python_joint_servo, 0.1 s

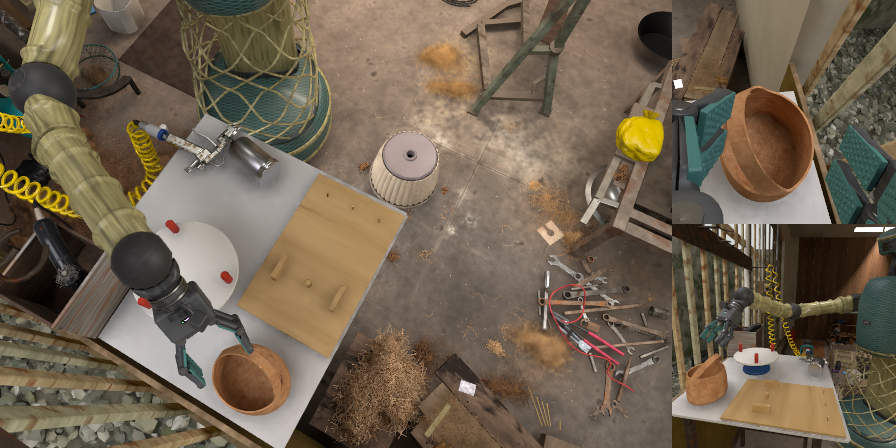R joints 80 12 115 57 64 58 7, 1113 78 207, 58 40 -71, 57 -82 0, 84. Torso joints 554. Base. Camera 1184 279 1054, -35 1 -94, 2 100 0
arm.servo_j([1.404, 0.203, 2.005, 0.992, 1.109, 1.016, 0.118])
arm.gripper.move(0.084)
torso.move(0.554)
base.move(0.000, 0.000, 0.000)

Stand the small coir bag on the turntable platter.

arm.servo_j([1.408, 0.192, 2.002, 0.949, 1.121, 0.999, 0.060])
arm.gripper.move(0.044)
